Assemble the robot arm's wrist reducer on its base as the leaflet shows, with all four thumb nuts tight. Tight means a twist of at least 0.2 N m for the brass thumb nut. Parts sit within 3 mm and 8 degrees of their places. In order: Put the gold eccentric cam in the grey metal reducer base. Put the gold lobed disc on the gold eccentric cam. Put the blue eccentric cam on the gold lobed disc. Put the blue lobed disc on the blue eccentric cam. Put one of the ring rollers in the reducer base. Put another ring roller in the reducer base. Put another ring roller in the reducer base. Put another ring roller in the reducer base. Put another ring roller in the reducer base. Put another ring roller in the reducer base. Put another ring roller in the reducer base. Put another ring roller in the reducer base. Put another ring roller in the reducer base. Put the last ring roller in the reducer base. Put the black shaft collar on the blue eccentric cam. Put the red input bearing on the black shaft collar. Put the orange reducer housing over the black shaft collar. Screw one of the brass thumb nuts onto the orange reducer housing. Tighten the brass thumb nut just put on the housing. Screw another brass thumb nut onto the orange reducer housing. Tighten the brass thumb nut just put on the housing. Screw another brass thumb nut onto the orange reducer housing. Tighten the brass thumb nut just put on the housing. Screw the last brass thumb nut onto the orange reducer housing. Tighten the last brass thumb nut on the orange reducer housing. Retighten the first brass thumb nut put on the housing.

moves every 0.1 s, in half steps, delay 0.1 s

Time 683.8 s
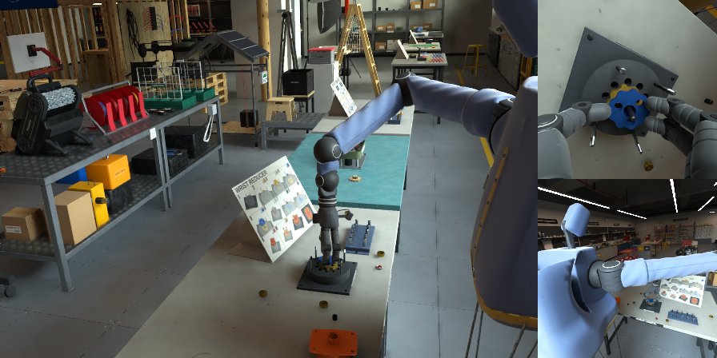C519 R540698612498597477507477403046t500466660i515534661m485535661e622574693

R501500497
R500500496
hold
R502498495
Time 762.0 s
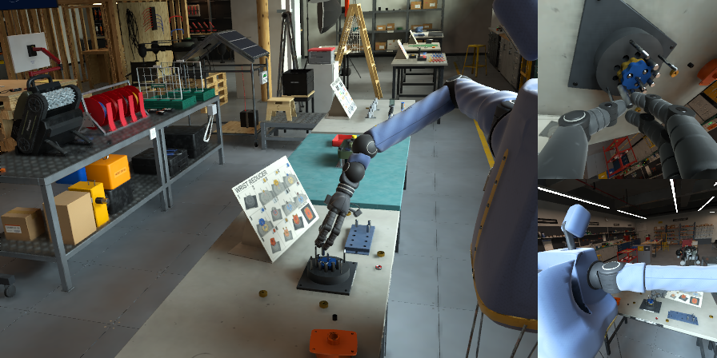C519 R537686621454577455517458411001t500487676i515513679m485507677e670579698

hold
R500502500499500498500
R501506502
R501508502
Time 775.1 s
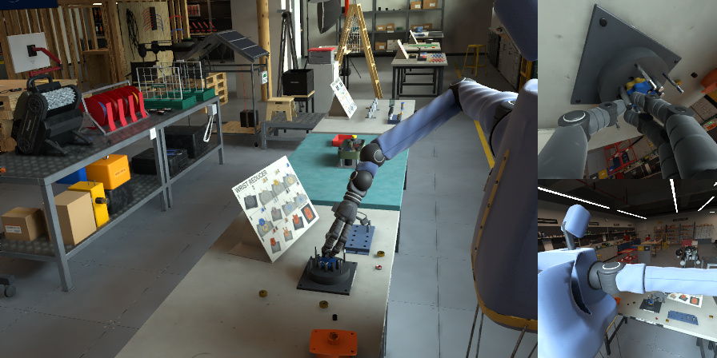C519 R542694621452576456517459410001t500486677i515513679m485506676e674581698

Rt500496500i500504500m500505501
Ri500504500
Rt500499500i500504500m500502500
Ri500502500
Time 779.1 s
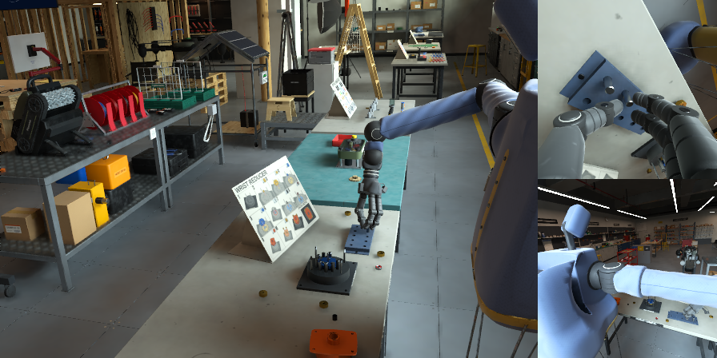C519 R585701684485591461544471415012t500482677i515517679m485516678e697582693

Rt500505500i500493500m500494500
Rt500501500i500497499m500499500
Rt500504498i500495497m500498498
R501496497t500505497i500494496m500498498
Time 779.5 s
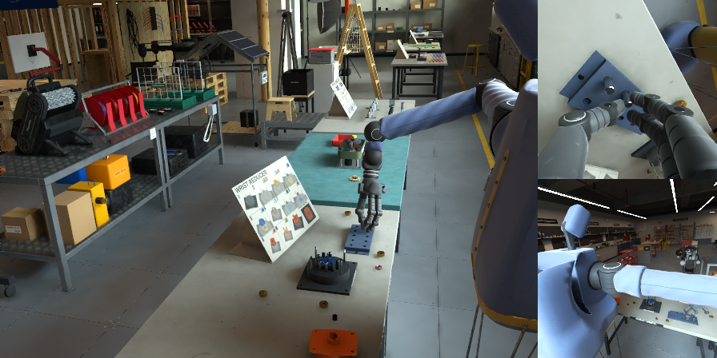C519 R585701684485591461544471415003t500486677i515513680m485510679e697582693

R501490497t500506497i500493497m500496498
R501484497m500497500
R503476496m500498500
R503470496t500505499
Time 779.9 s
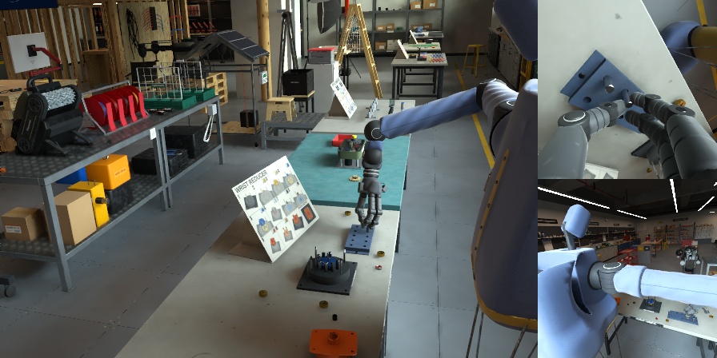C519 R585700684485591461544471415000t500487676i515513679m485507676e698582693

R501464497
R502462499499500498500
R501464497
R501468497
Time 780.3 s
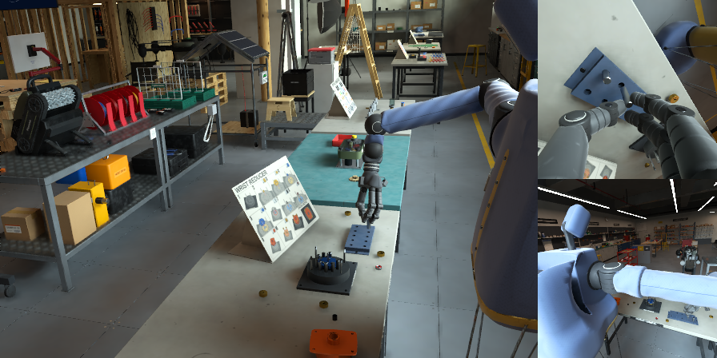C519 R585693684485591461544471415000t500487677i515513679m485506677e699582693

R501478497
R501490497
hold
hold
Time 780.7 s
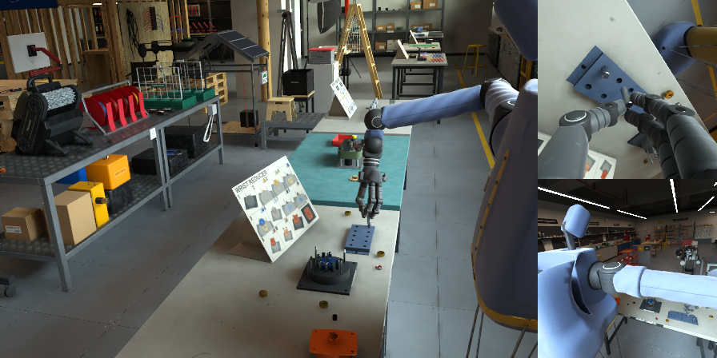C519 R585689684486591461544470415000t500487677i515513679m485506677e700582692

R497478490502502499500
R491458478502508499500
R478450453504518498500
R465454430505526497500
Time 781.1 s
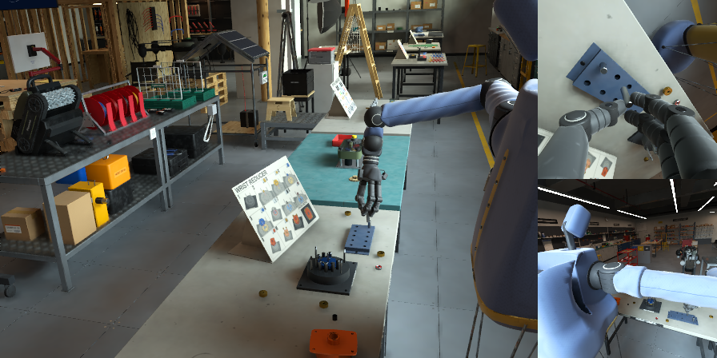C519 R584685683485591462542471414000t500487677i515513679m485506677e701582692

R452464410505534497500
R444474398506540499500
R443484392506542499500
R445490391505544502500
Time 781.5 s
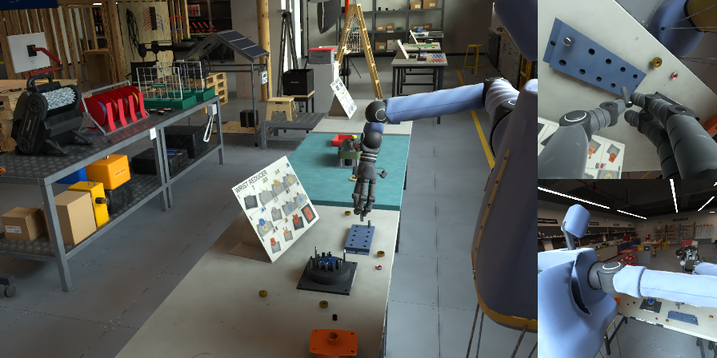C519 R574678665479593471519474405000t500487677i515513679m485506677e699581693

R443498392502544504500
R445504391500542504500
R443508392501542506500
R444512394499542507500e400488515
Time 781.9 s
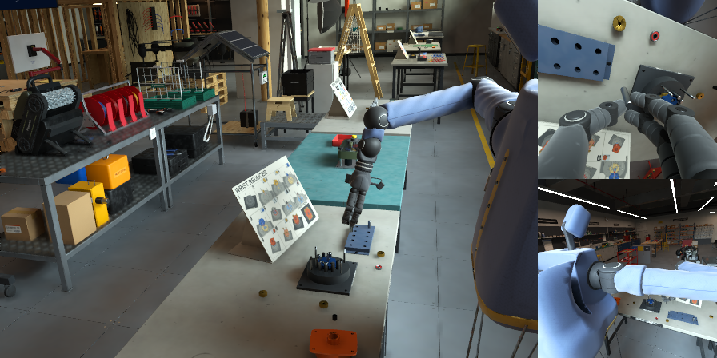C519 R561678643470594482488477403000t500487677i515513679m485506677e686580696

R450518402499538507500e395486513
R457520414499534507500e398494507
R470528437498524505500e425510502
R482524460498516505500e456508502
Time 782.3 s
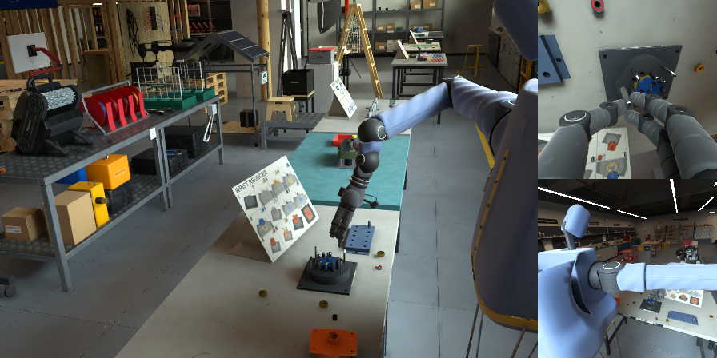C519 R550682623463592492462477410000t500487677i515513679m485506677e662578699

R495514480e487508502
hold
hold
hold
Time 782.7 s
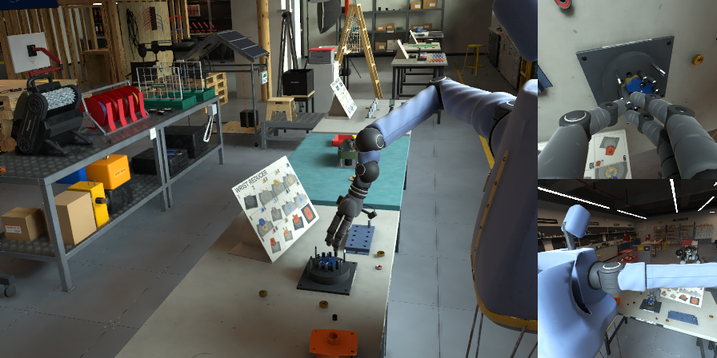C519 R547686618460592494456475414000t500487677i515513679m485506677e654580698

R502502499
R502508499497500499500
R502510499
R501510497
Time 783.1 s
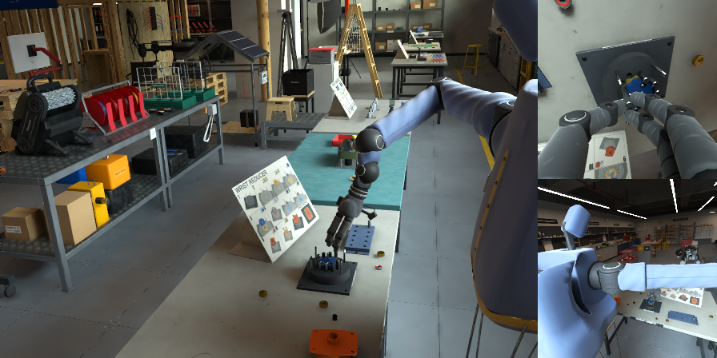C519 R547687618460592493456474414000t500487677i515513679m485506677e655580698

R503512496
R501512497
R501512497
R500510496
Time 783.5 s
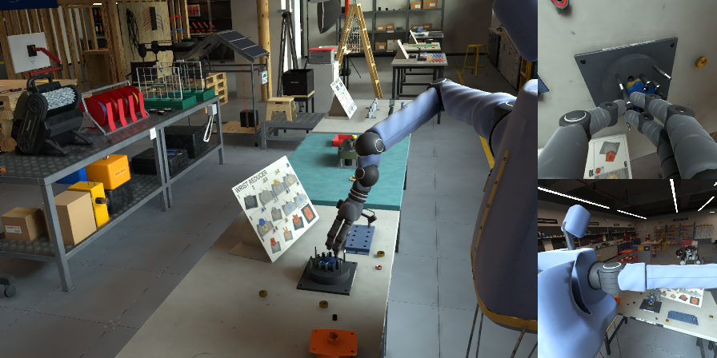C519 R547690618460592492456474414000t500487677i515513679m485506677e655581698

R500506496
R498502496
hold
R499500498
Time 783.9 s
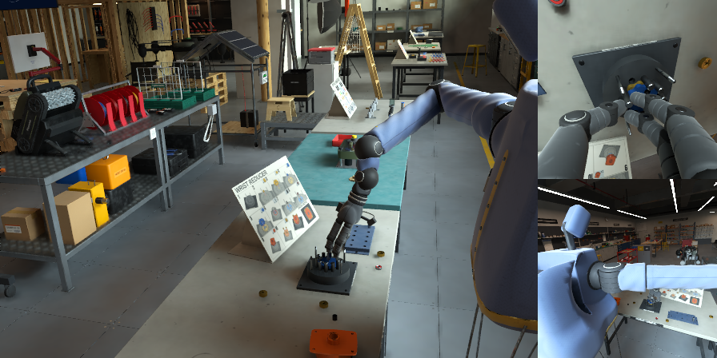C519 R547692618460592493456474414000t500487677i515513679m485506677e654582698

R501502497
R504504498
hold
hold
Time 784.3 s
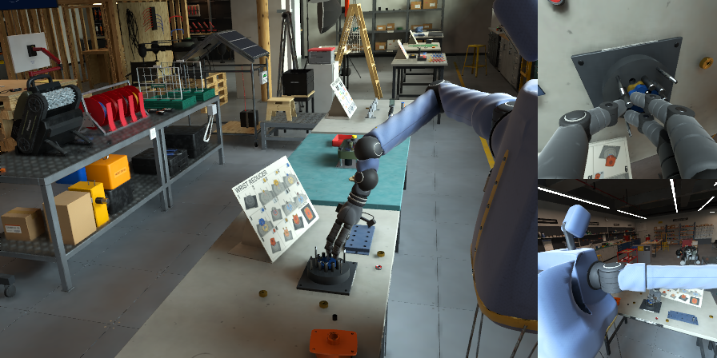C519 R547693618460592492456474414000t500487677i515513679m485506677e654583698

hold
Rt500504498i500495498
Rt500501499i500498499
Rt500499500i500501500m500501500
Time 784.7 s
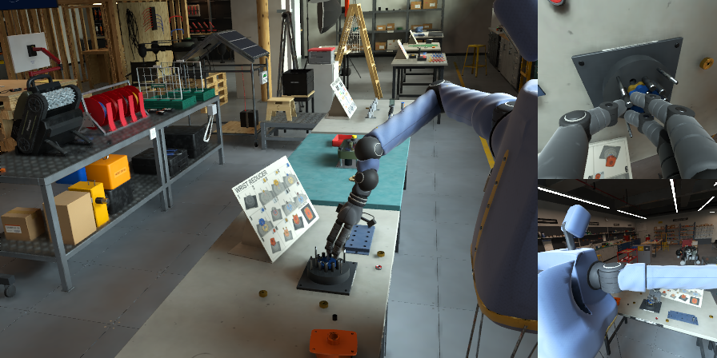C519 R547693618460591492456474414000t500487677i515513679m485506677e654583698

Rt500498500i500502500m500502500
Rt500497500i500503500m500504500
Rt500496500i500504500m500505500
Rt500496500i500503499m500509501
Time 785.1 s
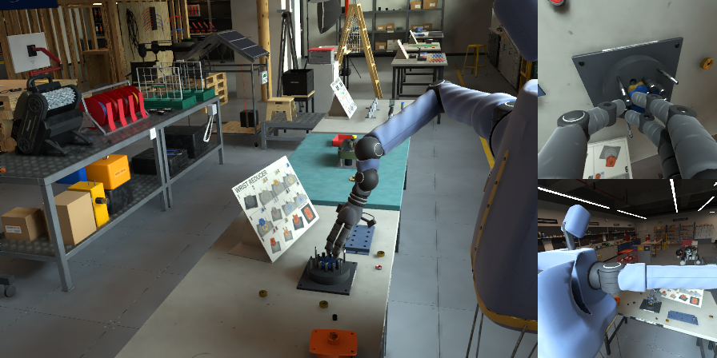C519 R547693618460592492456474414004t500485677i515516679m485508676e654583698

Ri500501499
Rm500505501
Ri500499500m500502501
hold
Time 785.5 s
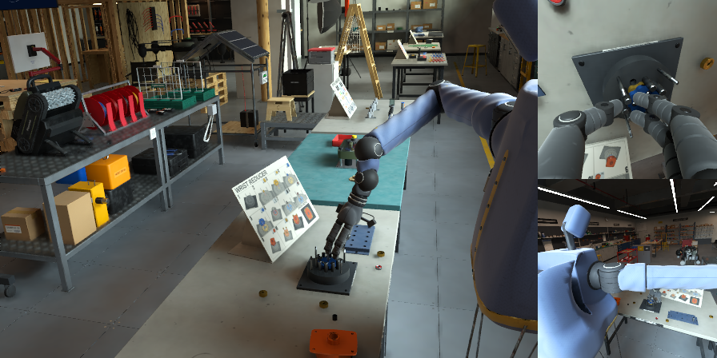C519 R547693618460592492456474414013t500481677i515518678m485516678e654583698

R501492497
R501486497
R501478497
R501470497
R504462504500498500500
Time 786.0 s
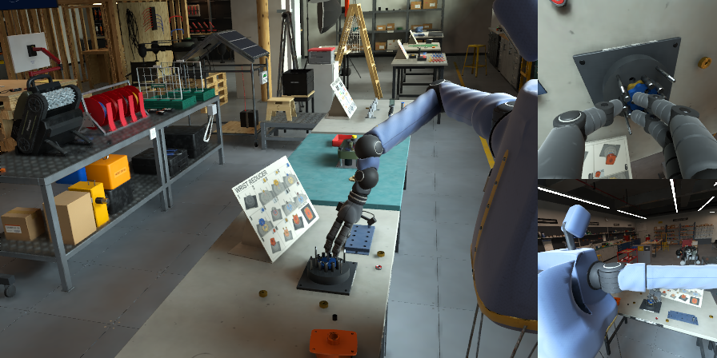C519 R547691618460592492456474414013t500481677i515517678m485517678e655582698

R511456517500494500500
R525458541498488501500
R539462568498482501500
R550472589498478501500
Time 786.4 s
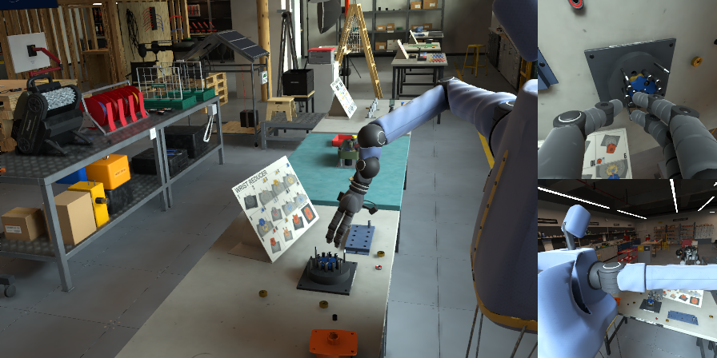C519 R548684621461591491459474413013t500481677i515517678m485517678e665580698

R555484600496474502500
R555494604495474503500
R556500606496474502500
R555506604497472504500
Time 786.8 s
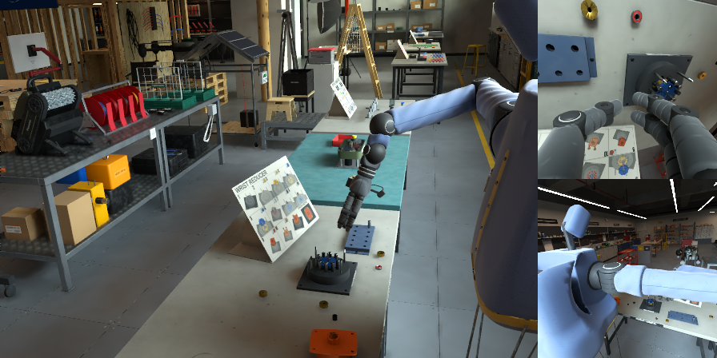C519 R559679641461591482475471408013t500481677i515517678m485517678e694581694

R555510600496472504500e574510474
R556516602496474504500e558512477
R554518603496476506500e544506485
R553524601496476506500e525502492
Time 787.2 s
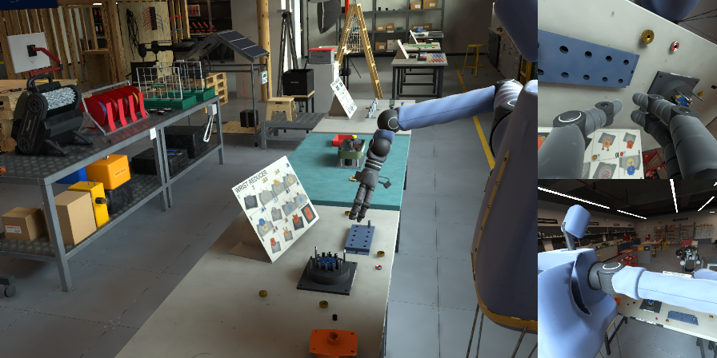C519 R573682666464588470498467406013t500481677i515517678m485517678e711583689

R554532598498476505500e512502494
R547534588498478505500e496498502
R541538571498482505500e489498505
R527538549499488503500
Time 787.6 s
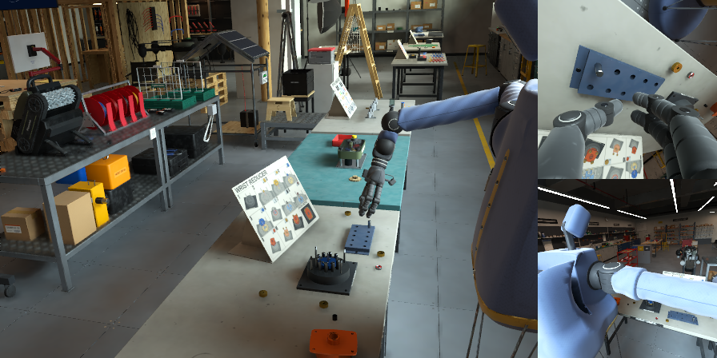C519 R584689687465585461516464408013t500481677i515517678m485517678e714583687

R516534528501492502500
R507518510
hold
hold
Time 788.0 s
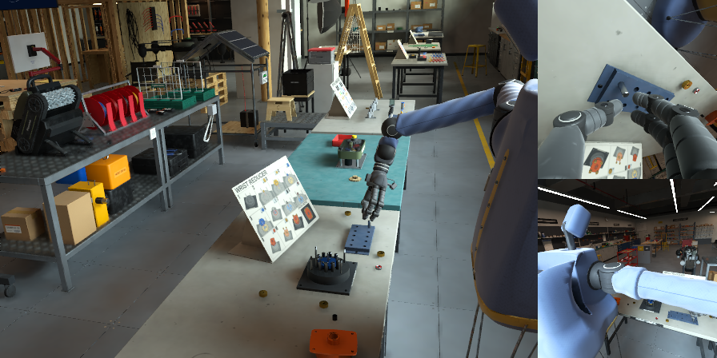C519 R588696695466584458523464410013t500481677i515517678m485517678e712583688

hold
R501504497
R501512497500502500500
R501516497
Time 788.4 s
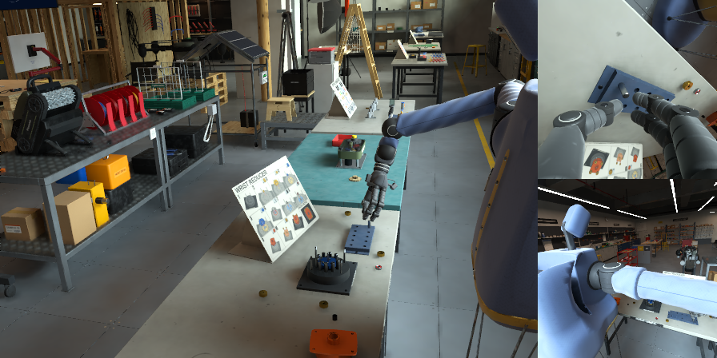C519 R589697695467584458523464409013t500481677i515517678m485517678e712583688

R501516497
R500512496
R500506496
hold
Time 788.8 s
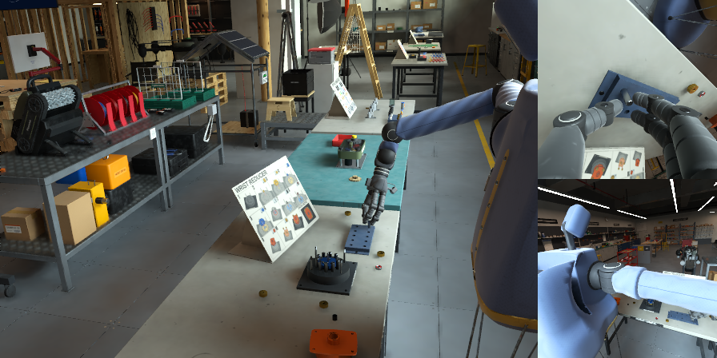C519 R589700695466584458522464409013t500481677i515517678m485517678e711583689

hold
Rt500505500i500496500m500496500
Rt500506500i500495500m500495500
Ri500495500m500495500
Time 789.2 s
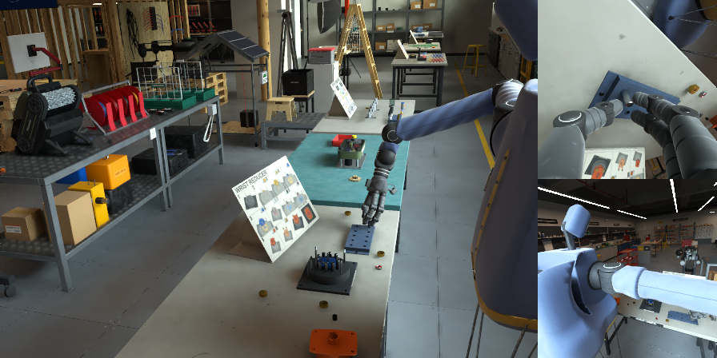C519 R588701695466584458522464409013t500481677i515517678m485517678e711583689

Rt500506500i500494500m500495500
Rt500500499i500499499m500495500
Rt500502499i500497499m500499500
Rt500504498i500495498m500499499
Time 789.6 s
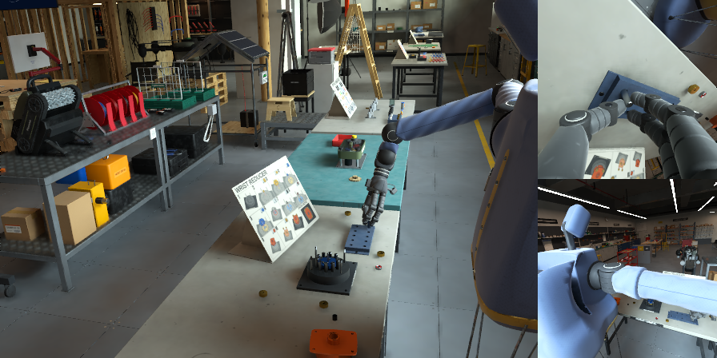C519 R588701695466584458522464409003t500487677i515514679m485510678e711583689

Rt500507498i500494498m500499499
Rm500498499
R501490497
R501484497
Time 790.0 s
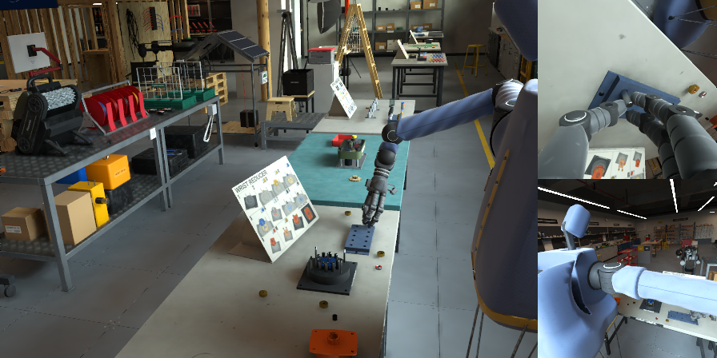C519 R588701695466584458522464409001t500488677i515514679m485509677e711583689

R501476497i500493498
R501470497
R502464499
R502462499
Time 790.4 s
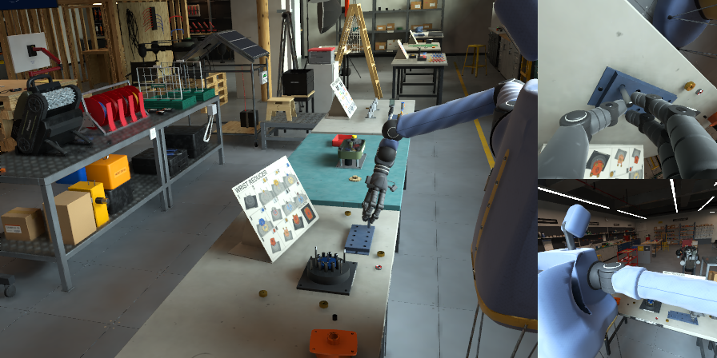C519 R588697695466584458522464409000t500488677i515514679m485508677e712583688

R501462497
R501468497
R501478497
hold
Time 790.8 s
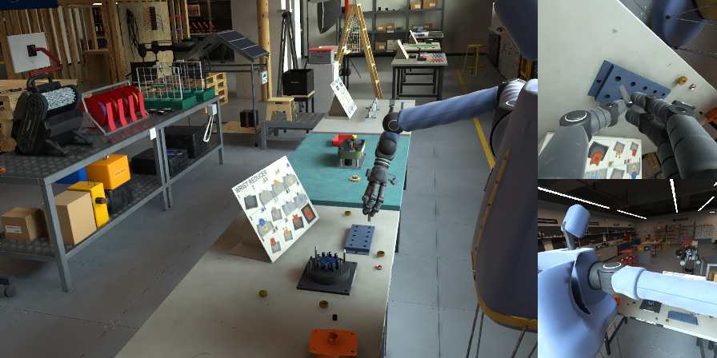C519 R588690695466584459522464409000t500488677i515514679m485508677e714582687

hold
hold
R496476488500498500500
R491454478502494499500e495508503
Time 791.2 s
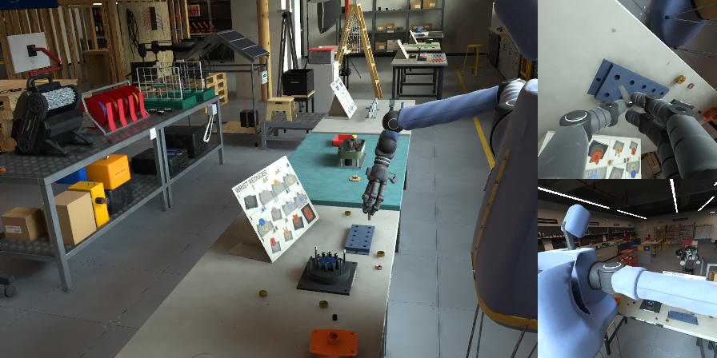C519 R589689695466584458522464409000t500488677i515514679m485508677e714582687

R480440456502490499500
R469434435501486497500
R459434415501480497500
R453440403501476497500
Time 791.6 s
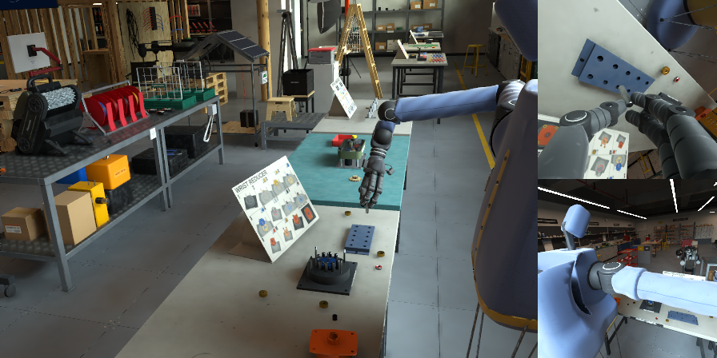C519 R583677684470585457529465411000t500488677i515514679m485508677e713583688

R451448395501474497500
R450456393501472497500
R447464390499472498500
R447470390497474499500
